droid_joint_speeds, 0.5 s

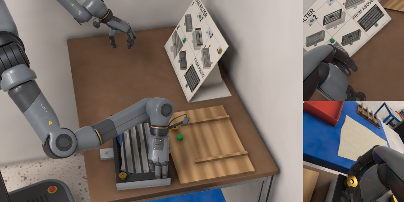R joints 9 43 -14 90 16 -114 129, 451 -508 62, 0 0 -100, -53 -85 0, 15, tips 15 29 123, 25 63 124, 6 58 124, -14 42 56. L joints 66 69 -87 118 40 -48 67, 572 130 155, -1 2 -100, -95 33 2, 46, tips 17 -16 124, 26 -78 125, 6 -78 125, -15 -78 121. Torso joints 758. Base. Camera -23 -1447 1307, 32 68 -66, 90 -43 -1

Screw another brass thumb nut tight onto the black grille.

[-0.49, 0.45, -0.04, 0.55, 0.00, 0.79, -0.83, 0.77, -0.008, -0.051, 0.013, 0.002, 0.033, 0.007, 0.000, 0.028, 0.010, 0.000, 0.000, 0.000, 0.00, 0.00, 0.00, 0.00, 0.00, 0.00, 0.00, 0.52, 0.000, 0.000, 0.000, 0.000, 0.000, 0.000, 0.000, 0.000, 0.000, 0.000, 0.000, 0.000, 0.001, 0.000, 0.000, -0.002]
